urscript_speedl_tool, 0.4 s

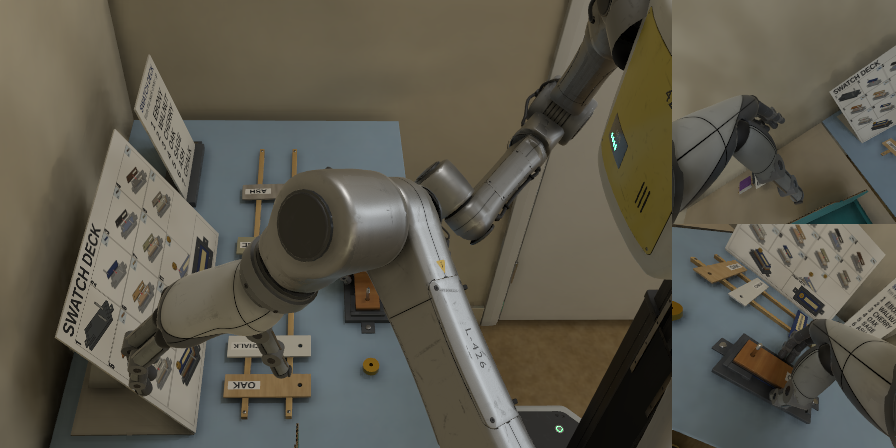R 80 1045 864, -3 100 0, -100 -3 -1, 53, tips 13 16 134, 26 85 135, 7 86 135, -11 45 65. L -98 597 387, 0 100 0, 100 0 2, 104, tips 9 10 133, 25 -112 135, 6 -113 135, -11 -113 131. Base. Camera 1076, 2 73 69, 100 -2 0

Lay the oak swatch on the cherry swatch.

speedl(in_tool([0.030, 0.026, -0.110, 0.00, 0.01, -0.24]), a=5) # right
rq_move(123) # right
set_thumb([0.000, 0.000, 0.000]) # right
set_index([0.000, 0.000, 0.000]) # right
set_middle([0.000, 0.000, 0.000]) # right
set_ring([0.000, -0.003, 0.010]) # right
speedl(in_tool([0.000, 0.000, 0.000, 0.00, 0.00, 0.00]), a=5) # left
rq_move(0) # left
set_thumb([0.000, 0.000, 0.000]) # left
set_index([0.000, 0.000, 0.000]) # left
set_middle([0.000, 0.000, 0.000]) # left
set_ring([0.000, 0.000, 0.000]) # left
set_base([0.000, 0.000, 0.000])
